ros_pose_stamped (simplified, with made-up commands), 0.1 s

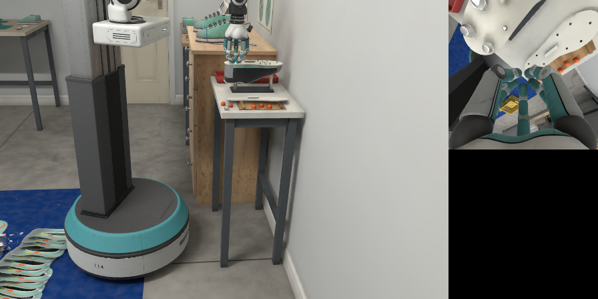R 488 150 989, 0 0 -100, 21 -98 0, 19, tips 0 -18 147, 16 -5 146, 10 14 147, -10 14 147, -17 -5 147. Camera 830 -1531 1379, -20 88 -43, 97 23 3
pose: {position: {x: 0.4884, y: 0.1497, z: 0.9894}, orientation: {x: 0.994, y: 0.105, z: 0.001, w: 0.002}}
gripper: {position: 0.0191}
thumb: {thumb_x: 0.0000, thumb_y: -0.0178, thumb_z: 0.1465}
index: {index_x: 0.0165, index_y: -0.0054, index_z: 0.1465}
middle: {middle_x: 0.0103, middle_y: 0.0142, middle_z: 0.1466}
ring: {ring_x: -0.0100, ring_y: 0.0141, ring_z: 0.1468}
little: {little_x: -0.0167, little_y: -0.0053, little_z: 0.1467}

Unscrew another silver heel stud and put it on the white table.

pose: {position: {x: 0.4857, y: 0.1958, z: 0.9951}, orientation: {x: 0.997, y: -0.074, z: 0.000, w: 0.001}}
gripper: {position: 0.0197}
thumb: {thumb_x: 0.0000, thumb_y: -0.0183, thumb_z: 0.1465}
index: {index_x: 0.0168, index_y: -0.0056, index_z: 0.1467}
middle: {middle_x: 0.0104, middle_y: 0.0145, middle_z: 0.1467}
ring: {ring_x: -0.0102, ring_y: 0.0144, ring_z: 0.1469}
little: {little_x: -0.0170, little_y: -0.0054, little_z: 0.1469}
